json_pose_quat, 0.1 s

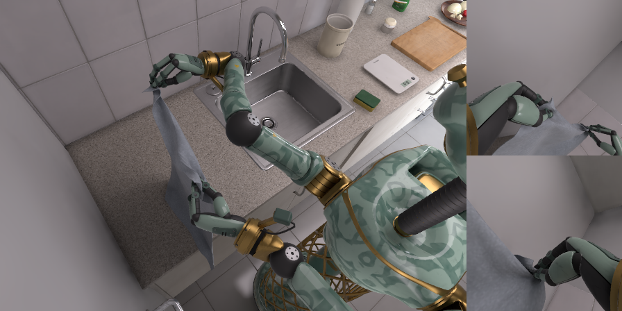R 290 -549 1389, 89 -19 -40, 40 -8 91, 0, tips 12 32 104, 18 39 105, 4 38 105. L 345 -290 1387, -28 -96 2, -96 28 -2, 0, tips 14 -40 102, 19 -46 107, 4 -31 101. Camera 453 -81 1867, -35 -39 -85, -80 60 5
{"right": {"position": [0.290, -0.549, 1.389], "rotation": [0.425, 0.651, 0.527, 0.343], "gripper": 0.000, "thumb": [0.012, 0.032, 0.104], "index": [0.018, 0.039, 0.105], "middle": [0.004, 0.038, 0.105]}, "left": {"position": [0.345, -0.290, 1.387], "rotation": [0.568, 0.415, -0.563, 0.434], "gripper": 0.000, "thumb": [0.014, -0.040, 0.102], "index": [0.019, -0.046, 0.107], "middle": [0.004, -0.031, 0.101]}}

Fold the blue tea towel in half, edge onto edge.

{"right": {"position": [0.291, -0.549, 1.389], "rotation": [0.426, 0.650, 0.527, 0.343], "thumb": [0.018, 0.068, 0.082], "index": [0.014, 0.015, 0.090], "middle": [0.005, 0.025, 0.097]}, "left": {"thumb": [0.018, -0.070, 0.082], "index": [0.014, -0.016, 0.089], "middle": [0.005, -0.026, 0.097]}}
